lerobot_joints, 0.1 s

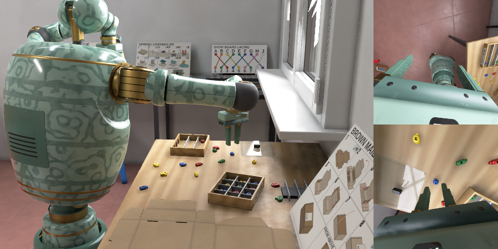R joints 88 60 -84 97 -129 102 123, 517 -350 58, -1 0 -100, -89 46 1, 29. L joints 125 46 -93 103 152 -124 102, 487 219 283, 0 0 -100, 0 -100 0, 110. Torso joints 242. Base. Camera -831 -987 574, 81 51 -29, 53 -85 -1
{"right_j1.pos": 88.0, "right_j2.pos": 60.1, "right_j3.pos": -84.4, "right_j4.pos": 96.7, "right_j5.pos": -128.9, "right_j6.pos": 101.8, "right_j7.pos": 122.6, "right_grip.pos": 27, "left_j1.pos": 125.1, "left_j2.pos": 45.7, "left_j3.pos": -92.5, "left_j4.pos": 102.7, "left_j5.pos": 152.3, "left_j6.pos": -124.3, "left_j7.pos": 101.8, "left_grip.pos": 100, "t1.pos": 242.4, "forward.pos": 0.0, "left.pos": 0.0, "turn_left.pos": 0.0}

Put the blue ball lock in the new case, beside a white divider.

{"right_j1.pos": 87.7, "right_j2.pos": 60.8, "right_j3.pos": -84.1, "right_j4.pos": 97.0, "right_j5.pos": -129.0, "right_j6.pos": 101.4, "right_j7.pos": 123.4, "right_grip.pos": 27, "left_j1.pos": 125.1, "left_j2.pos": 45.7, "left_j3.pos": -92.5, "left_j4.pos": 102.7, "left_j5.pos": 152.3, "left_j6.pos": -124.3, "left_j7.pos": 101.8, "left_grip.pos": 100, "t1.pos": 242.4, "forward.pos": 0.0, "left.pos": 0.0, "turn_left.pos": 0.0}
